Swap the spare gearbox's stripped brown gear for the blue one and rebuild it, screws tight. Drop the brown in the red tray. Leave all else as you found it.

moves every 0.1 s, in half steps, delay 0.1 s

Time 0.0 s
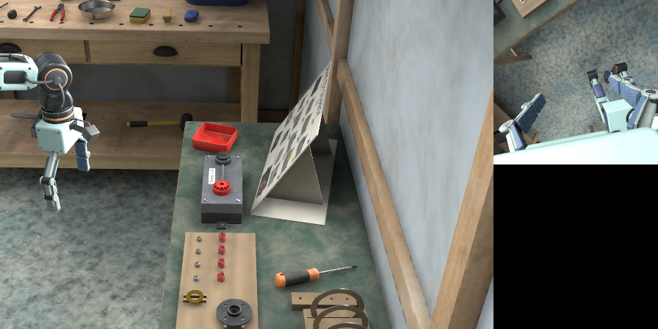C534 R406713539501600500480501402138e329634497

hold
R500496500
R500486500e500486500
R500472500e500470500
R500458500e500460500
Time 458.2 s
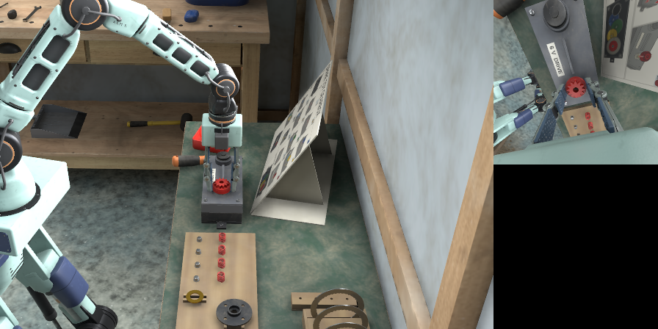C534 R488739586500600500600500502045e418619567

R498498500
R498504500
R498508500
R498510500500500502514
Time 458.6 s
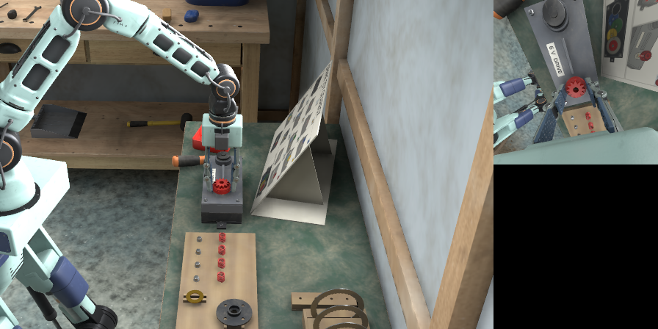C534 R488740586500600500600500502045e418619567

hold
hold
hold
R500500500
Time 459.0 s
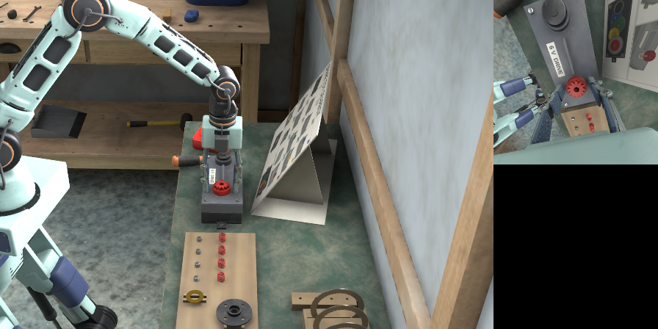C534 R488741586499600500600501502059e419620567

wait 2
R500486500
R500468500500500498497
R498450506500504498500
R493446514500510500500
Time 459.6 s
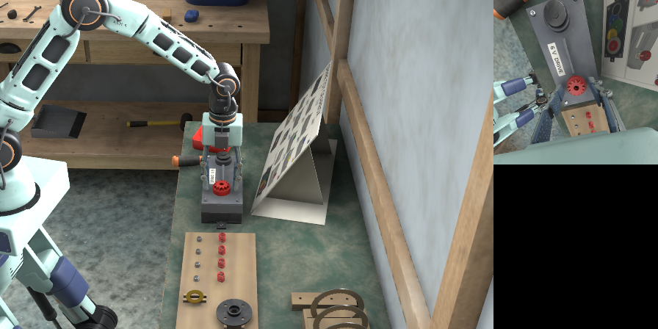C534 R488738586500600500600500502058e417618566

R486462531500522502500
R478488549500536502500
R470506572500552500500
R460514586498564500500
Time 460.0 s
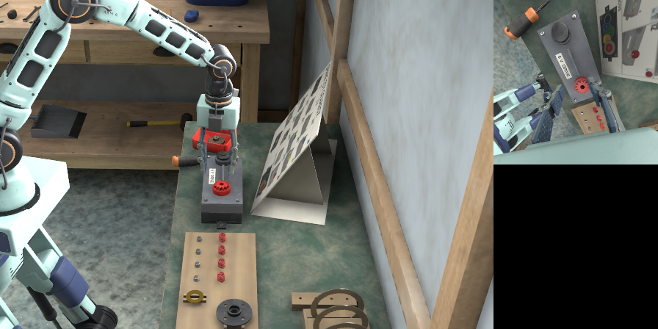C534 R485730592500600500599500485056e412616568

R455516594498570500500
R457516596500570500500
R457516594500572500500e475512559
R459516592500570500500
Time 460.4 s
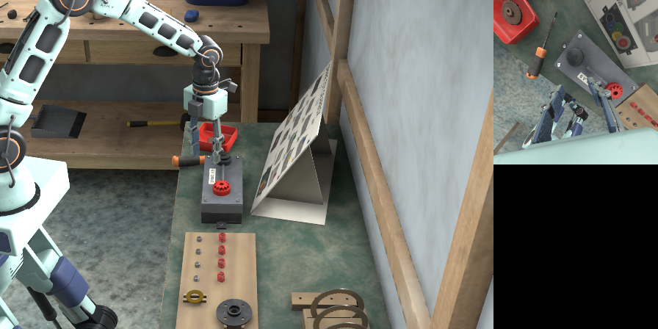C534 R475733612500600500579500439056e408617579

R460516590500568500500
R462516586500564500500
R469516570500552498500
R477520551500538500500
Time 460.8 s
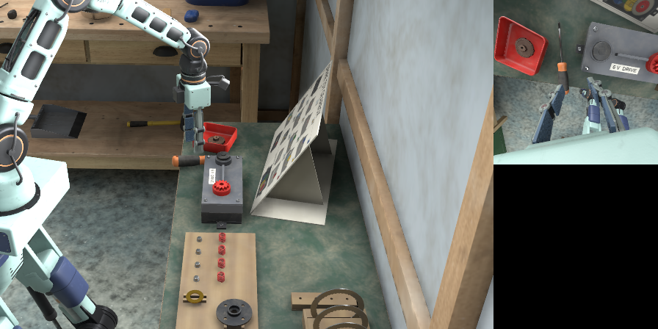C534 R466736631500600500539500408056e403621591

R487520529502522500500
R495520510502510500500
R498512500
hold
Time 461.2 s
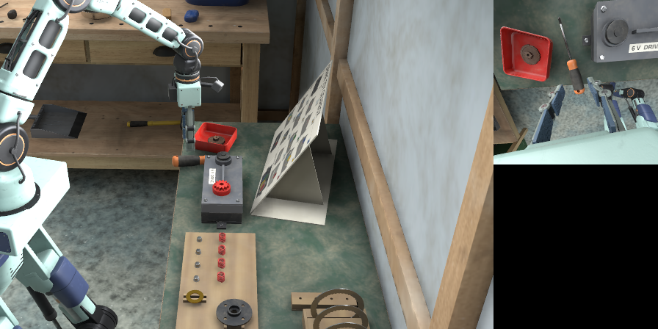C534 R462741639500600500521500402056e401623596

hold
R500500500
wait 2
R504516500
R506534500500498500500
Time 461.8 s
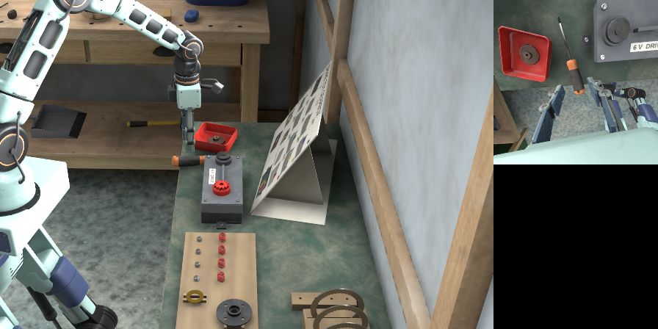C534 R462741639500600500521500402056e401623596

R508554500
R506562498
R502552500
R500534500
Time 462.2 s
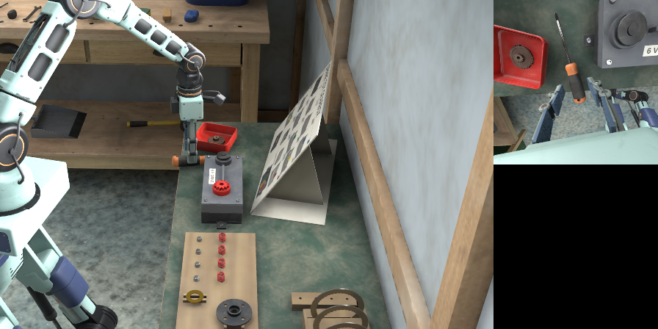C534 R464752639500600500522500402056e406628599

R500516500
hold
hold
R500498500500500500467
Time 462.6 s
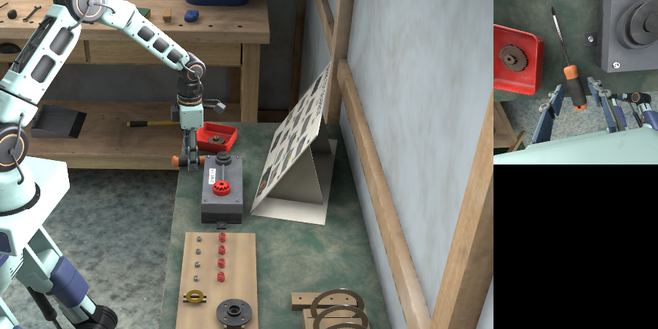C534 R464756639500600500521500402056e407631601

hold
R500500500
hold
hold
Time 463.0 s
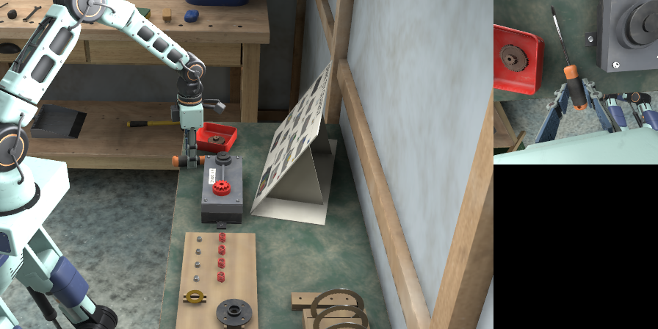C534 R464756639500600500521500402033e407630601

hold
hold
hold
R500484500
R500464500
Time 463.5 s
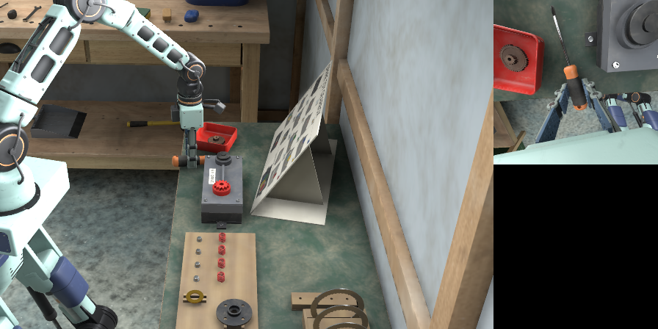C534 R464756639500600500521500402032e407630601

R500430496
R501406488e467458474
R504404466
R505422442498498500500
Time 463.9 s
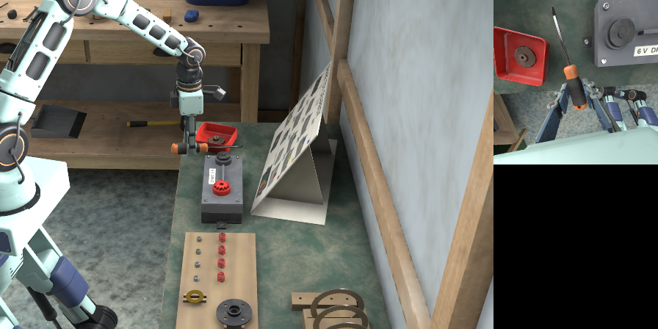C534 R464742637500600501521501402032e402624596

R511448409
R512472387500498502500
R514490377500496502500
R514498375
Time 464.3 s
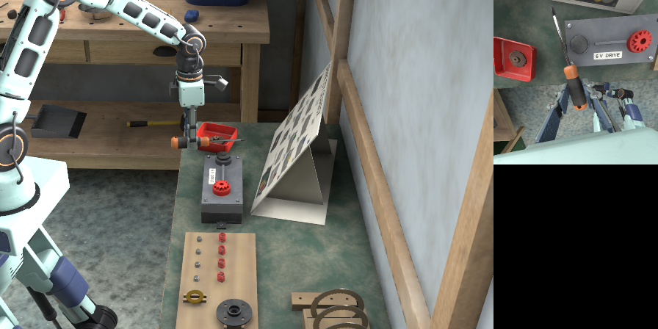C534 R466730619500600501523501403032e399615584

R514500375498498500500
R516500375498498500500
R522500375498496500500
R528498378
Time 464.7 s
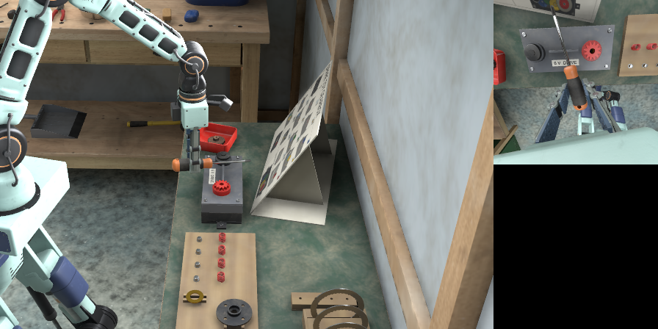C534 R470730592500600500525500403032e400610573

R538500380500498500500e525504473
R550500383500498500500
R563500393498496500500
R575500398498496498500
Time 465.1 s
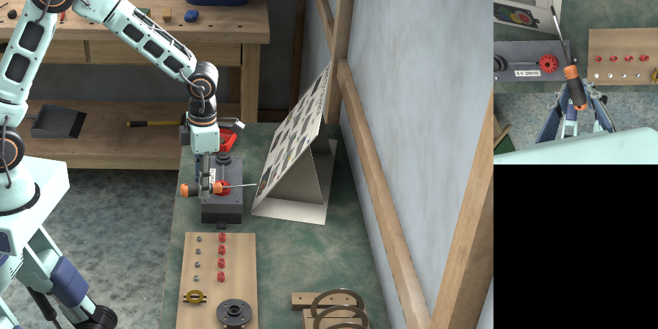C534 R479730566499600501527501404032e406611566

R586500408
R594500415500498498500
R600500421500496498500
R606500427
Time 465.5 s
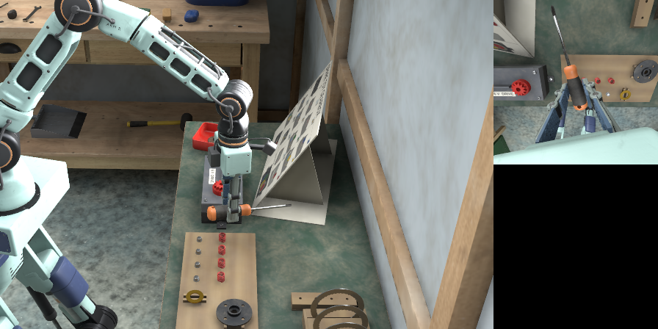C534 R497730545499600500530501404032e421620560

R609500430500496496500
R609504434
R599520441500498496500
R586538450500498498500
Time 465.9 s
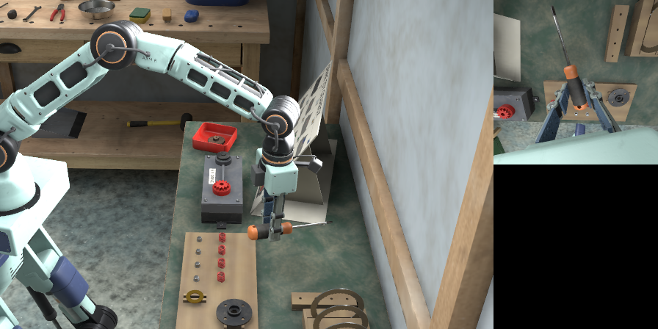C534 R521730530499600500532501405032e439637550

R556564467
R531584482
R514584495498500496500e516540505
R506576500
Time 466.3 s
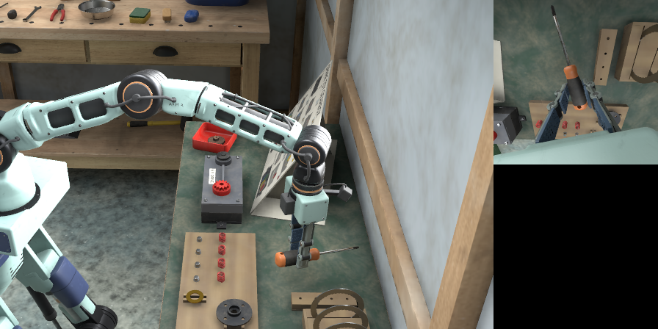C534 R534743522499600501533501406032e450658542

R502554504
R498532500500500498520
R500512500
hold
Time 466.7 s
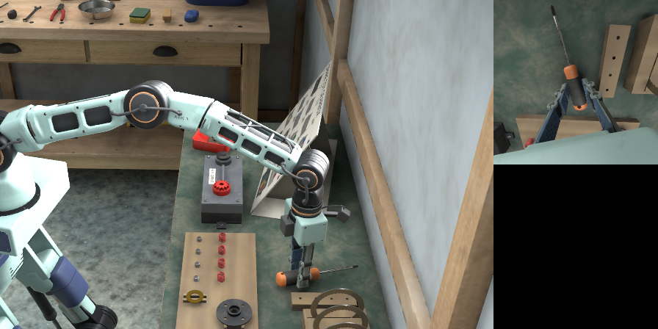C534 R534756522500600500533500406033e452662543

hold
hold
hold
R500486500
